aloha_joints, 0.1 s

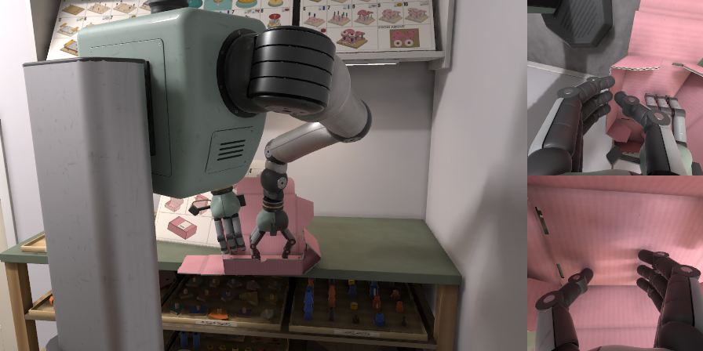R joints 76 -9 -109 67 -63 -9 32, 485 130 22, 6 10 -99, -69 72 3, 62, tips 0 -41 145, 23 39 146, 0 39 147, -23 39 147. L joints 82 48 -111 133 -62 -24 27, 343 143 93, 7 -18 -98, 79 62 -6, 1, tips 0 8 144, 23 -9 146, 0 -11 146, -23 -12 145. Torso joints 860. Base. Camera -431 -592 508, 76 62 -21, 63 -78 -2
[1.426, 0.834, -1.931, 2.326, -1.075, -0.427, 0.469, 0.01, 0.000, 0.008, 0.144, 0.023, -0.009, 0.146, 0.000, -0.011, 0.146, -0.023, -0.012, 0.145, 1.324, -0.150, -1.897, 1.169, -1.099, -0.148, 0.562, 0.49, 0.000, -0.041, 0.145, 0.023, 0.039, 0.146, 0.000, 0.039, 0.147, -0.023, 0.039, 0.147, 0.860, 0.000, 0.000, 0.000]

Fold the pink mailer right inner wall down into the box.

[1.419, 1.111, -1.970, 2.406, -0.862, -0.444, 0.150, 0.17, 0.000, 0.021, 0.145, 0.023, -0.020, 0.147, 0.000, -0.021, 0.147, -0.023, -0.023, 0.146, 1.310, -0.150, -1.914, 1.170, -1.081, -0.173, 0.562, 0.49, 0.000, -0.040, 0.145, 0.023, 0.039, 0.148, 0.000, 0.039, 0.147, -0.023, 0.039, 0.147, 0.858, 0.000, 0.000, 0.000]
